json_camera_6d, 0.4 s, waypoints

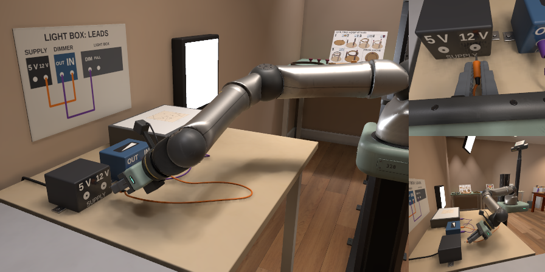R -195 116 815, -72 42 55, 47 -30 83, 11. Base. Camera 1220, 0 -94 -33
{"arm": {"position": [-0.195, 0.116, 0.815], "rotation": [-0.511, -0.859, -0.018, 0.468, -0.296, 0.832], "gripper": 0.011}, "base": [0.000, 0.000, 0.000]}

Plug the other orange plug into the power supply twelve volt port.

{"arm": {"position": [-0.197, 0.117, 0.816], "rotation": [-0.508, -0.861, -0.015, 0.470, -0.291, 0.833], "gripper": 0.000}, "base": [0.000, 0.000, 0.000]}
